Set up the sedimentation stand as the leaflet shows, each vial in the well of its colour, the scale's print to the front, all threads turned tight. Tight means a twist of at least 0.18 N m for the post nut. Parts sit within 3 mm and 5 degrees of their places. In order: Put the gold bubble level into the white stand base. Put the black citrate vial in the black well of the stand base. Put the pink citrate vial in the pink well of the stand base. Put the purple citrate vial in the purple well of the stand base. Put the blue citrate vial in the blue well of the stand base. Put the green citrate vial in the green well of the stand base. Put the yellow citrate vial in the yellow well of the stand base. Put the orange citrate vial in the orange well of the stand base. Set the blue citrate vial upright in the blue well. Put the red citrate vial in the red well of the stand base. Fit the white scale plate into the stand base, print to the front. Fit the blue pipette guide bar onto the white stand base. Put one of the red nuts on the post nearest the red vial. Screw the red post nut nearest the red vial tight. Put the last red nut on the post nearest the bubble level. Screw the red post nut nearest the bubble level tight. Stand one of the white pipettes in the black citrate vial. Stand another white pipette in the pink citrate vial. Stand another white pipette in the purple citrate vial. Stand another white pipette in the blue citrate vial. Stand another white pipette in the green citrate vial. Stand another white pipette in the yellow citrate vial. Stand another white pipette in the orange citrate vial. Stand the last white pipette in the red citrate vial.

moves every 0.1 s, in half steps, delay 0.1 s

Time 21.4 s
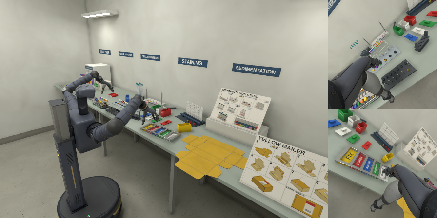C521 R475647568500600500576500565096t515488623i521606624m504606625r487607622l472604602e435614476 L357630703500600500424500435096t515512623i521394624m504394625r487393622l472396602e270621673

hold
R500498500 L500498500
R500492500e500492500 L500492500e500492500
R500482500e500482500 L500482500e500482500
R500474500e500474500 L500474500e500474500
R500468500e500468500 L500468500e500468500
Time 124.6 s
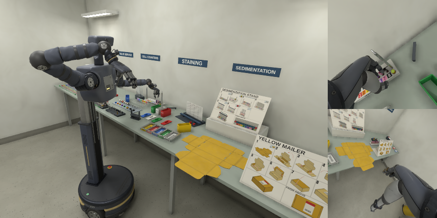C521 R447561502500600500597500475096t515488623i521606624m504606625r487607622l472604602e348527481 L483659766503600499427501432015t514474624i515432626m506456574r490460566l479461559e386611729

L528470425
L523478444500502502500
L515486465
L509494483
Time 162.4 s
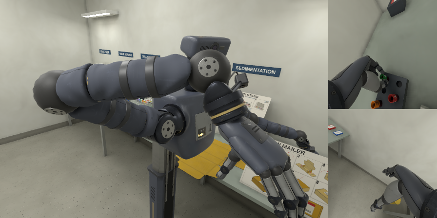C521 R540561311500600500571500429096t515488623i521606624m504606625r487607622l472604602e445527344 L736682489500600500400500507008t515469624i516437625m506456574r490460566l478461560e637614507

Lt499501500i500505500
Li501505500
Lt500495499i500504499l500500499
Lt501491498m500501497r500500497l501500498
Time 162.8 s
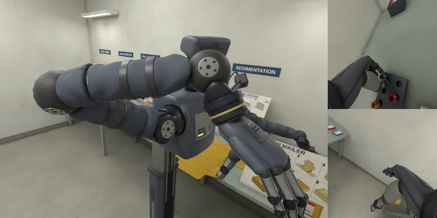C521 R540561311500600500571500429096t515488623i521606624m504606625r487607622l472604602e445527344 L736682489500600500400500507007t515470625i516442626m506456574r490460566l478461560e637614507

Lm501500497l501500497
Lt501492498i501505498m501500497r500500497
Li501506498m500500497r500500497l500500497
Lm500500497r500500497
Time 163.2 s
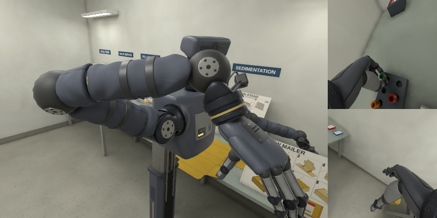C521 R540561311500600500571500429096t515488623i521606624m504606625r487607622l472604602e445527344 L736682489500600500400500507004t515467624i516441626m507456571r490460563l479461557e637614507

L502498500m500500497l500499498
L500490500i501507498m500500497r500499498
L500474500t501492498l500499499
L500460500m500500498l500499499
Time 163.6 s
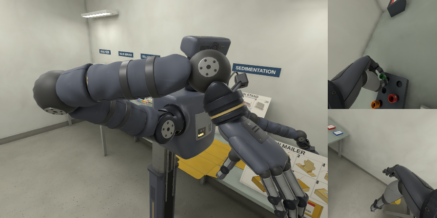C521 R540561311500600500571500429096t515488623i521606624m504606625r487607622l472604602e445527344 L736681489500600500400500507004t515467624i516441625m507456567r490459560l479460554e637613508

L498452500r500499498l500499499
L490446501l500499499
L476438502t501492498i501508498m500500499
L462426501r500499499l500500499
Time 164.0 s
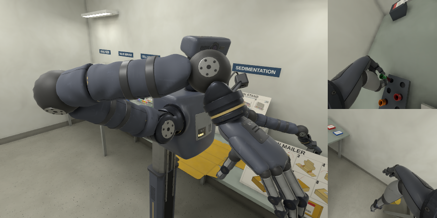C521 R540561311500600500571500429096t515488623i521606624m504606625r487607622l472604602e445527344 L735670489500600500400500507004t515467624i516441626m507456566r490458558l478459553e635607516

L452412500t501490497i501509497m500500498
L448404496i502510496r499499499l500500499
L449406490t502488497i502511496m500499498r499499499
L457422490i502511496
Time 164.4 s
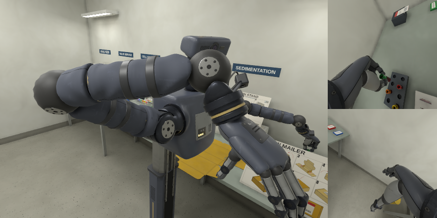C521 R540560312500600500571500429096t515488623i521606624m504606625r487607622l472604602e445527344 L725652489500600501400500507004t515467624i516442625m507456564r490457557l478459552e629595530

L469444495r500500499l501499499
L482468498t501488496
hold
hold
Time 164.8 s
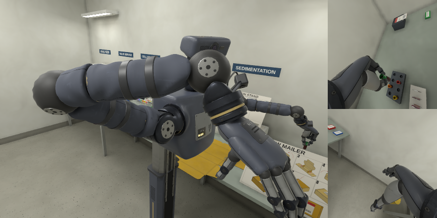C521 R540561311500600500571500429096t515488623i521606624m504606625r487607622l472604602e445527344 L719641487500600500400500507004t516467624i516442625m507455563r490457556l478458551e627595532

L500500502
hold
hold
B499500500
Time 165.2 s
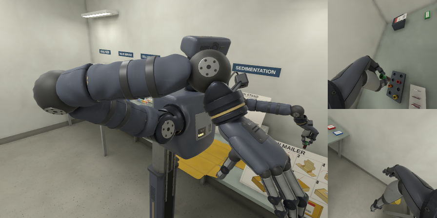C521 R540561311500600500571500429096t515488623i521606624m504606625r487607622l472604602e445527344 L719641487500600500400500507004t515467624i516442625m507455563r490457556l478458551e627595532

B495500500
B490500500
B484500500
B479500499
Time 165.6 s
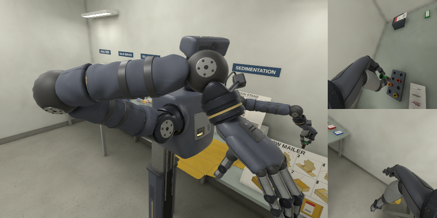C521 R538561314500600500571500429096t515488623i521606624m504606625r487607622l472604602e442527347 L717641490499600501400499507004t515467624i516442625m507455563r490457556l478458551e624595535

B474500499
B469500499
B464500499
B460500499
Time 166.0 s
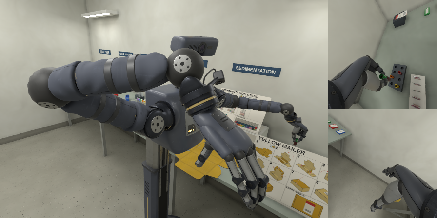C521 R528561323500600500571500429096t515488623i521606624m504606625r487607622l472604602e432527356 L708641499500600500400500508004t515467624i516442625m507455563r490457556l478458551e615595544

B455500498
B451500498
B447500498
B443500498
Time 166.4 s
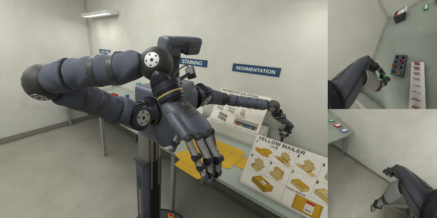C521 R513561338500600500570500429096t515488623i521606624m504606625r487607622l472604602e417527371 L693641513500600500400500508004t515467624i516442625m507455563r490457556l478458551e601595558

B440500498
B437500498
B434500498
B431500498
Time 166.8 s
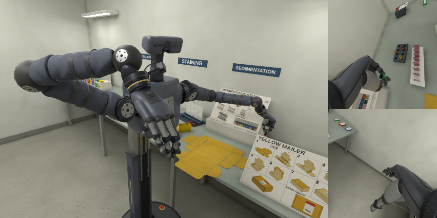C521 R493561357500600500570500428096t515488623i521606624m504606625r487607622l472604602e398527391 L674641531500600500400500509004t515467624i516442625m507455563r490457556l478458551e582595577

B429500498
B428500497
B427500497
B425500497
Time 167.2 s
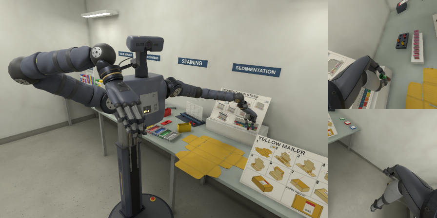C521 R470561379500600500569500428096t515488623i521606624m504606625r487607622l472604602e376527414 L653641552500600500400500509004t515467624i516442625m507455563r490457556l478458551e561595598

B424500498
B425500497
B425500497
B426501497
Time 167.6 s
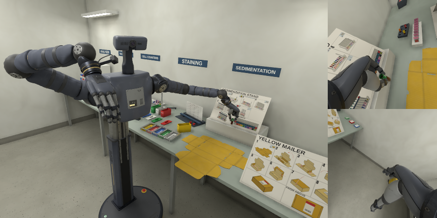C521 R447560403500600500569500427096t515488623i521606624m504606625r487607622l472604602e352527438 L631641574500600500401500510004t515467624i516442625m507455563r490457556l478458551e539595621

B427500498
B428500499
B429500499
B431500497
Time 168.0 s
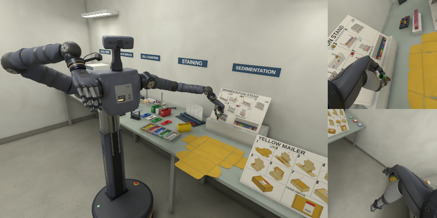C521 R424561425500600500568500427096t515488623i521606624m504606625r487607622l472604602e330527461 L609641596500600500401500511004t515467624i516442625m507455563r490457556l478458551e518595643

B434500498
B437500498
B440500498
B444500498
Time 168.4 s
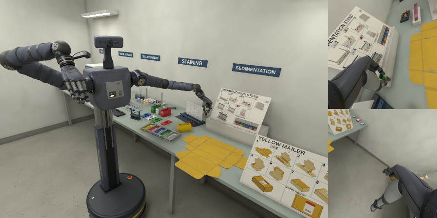C521 R405560446500600500568500427096t515488623i521606624m504606625r487607622l472604602e311527482 L591641615500600500401500511004t515467624i516442625m507455563r490457556l478458551e500595663

B448500498
B451500498
B455500499
B460500499
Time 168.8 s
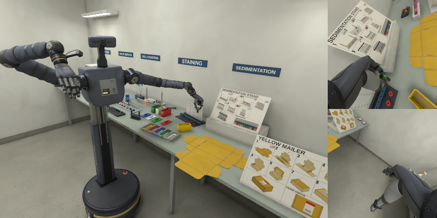C521 R390560461500600500568500426096t515488623i521606624m504606625r487607622l472604602e296527498 L576641630500600500401500512004t515467624i516442625m507455563r490457556l478458551e486595678

B465500499
B469500499
B474500499
Lt502488497 B480500499
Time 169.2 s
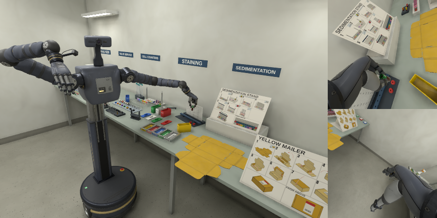C521 R380560471500600500567500426096t515488623i521606624m504606625r487607622l472604602e286527508 L567641639500600500401500512004t515467624i516442625m507455563r490457556l478458551e477595688

B485500500
B490500500
hold
B500500506
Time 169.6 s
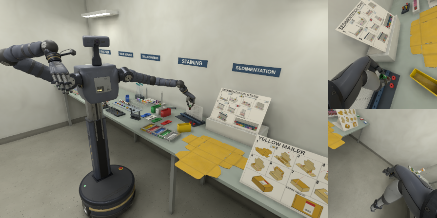C521 R376560475500600500567500426096t515488623i521606624m504606625r487607622l472604602e283527512 L564641642500600500401500512004t516467625i516442625m507455563r490457556l478458551e474595691

B500500518
B500500533
R502498504 L500500504 B500500546
L499500508 B500500557
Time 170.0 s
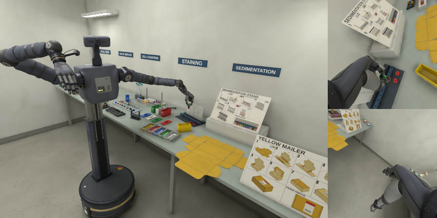C521 R388561475500600500573500432096t515488623i521606624m504606625r487607622l472604602e292527505 L561641658500600501400500504004t516467625i516442625m507455563r490457556l478458551e467595700

B500500565
R502500500 B500500571
B500500574
L498500500 B500500575
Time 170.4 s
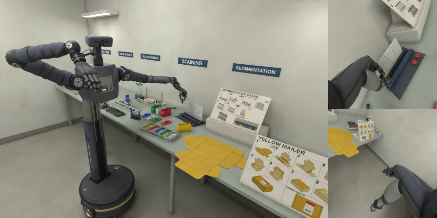C521 R416561483500600500586500449096t515488623i521606624m504606625r487607622l472604602e315527492 L546641698500600500401500483004t516467625i516442625m507455563r490457556l478458551e445595718

B500500573
B500500567
L500500500 B500500559
B500500548
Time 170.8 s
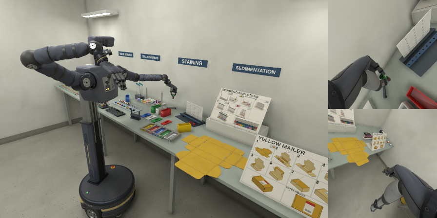C521 R440560496500600500594500467096t515488623i521606624m504606625r487607622l472604602e340527484 L524641733500600500407500464004t516467625i516442625m507455563r490457556l478458551e421595732

L502498496 B500500536
R498500496 B500500522
L502498496
R496500496
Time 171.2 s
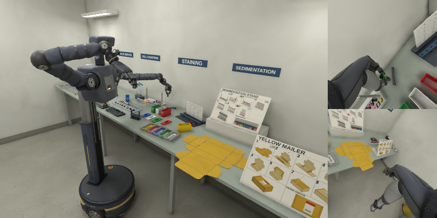C521 R448560502500600500597500474096t515488623i521606624m504606625r487607622l472604602e349527482 L515641744500600500410500457004t516467625i516442625m507455563r490457556l478458551e412595736

hold
hold
hold
R502500502
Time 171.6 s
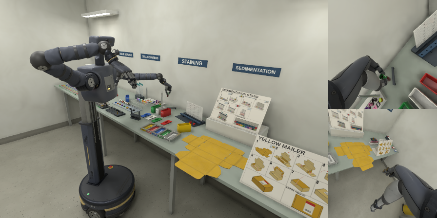C521 R447560501500600500597500474096t515488623i521606624m504606625r487607622l472604602e348528482 L515641743500600500410500457004t516467625i516442625m507455563r490457556l478458551e412595736

hold
R500500500
hold
hold
L487498507500498500500
